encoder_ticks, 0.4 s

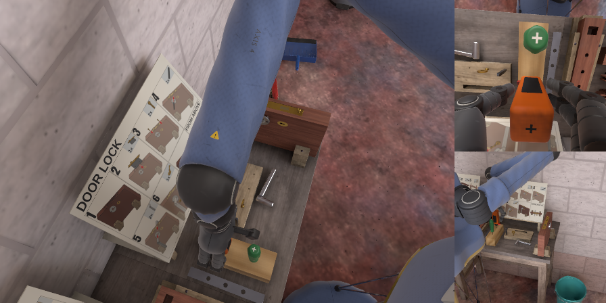R joints 106 12 -115 127 -64 -1 93, 508 53 957, 1 1 -100, -32 95 1, 56, tips 0 -40 177, 15 38 178, -15 39 178. Torso joints 761. Base. Camera 355 164 1769, 32 -34 -89, -79 -62 -5
3254,2184,745,3497,1325,2041,3110,56,0,-40,177,15,38,178,-15,39,178,761,0,0,2048

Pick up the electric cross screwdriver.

3252,2183,744,3497,1325,2039,3111,48,0,-35,177,15,34,178,-15,34,178,761,0,0,2048
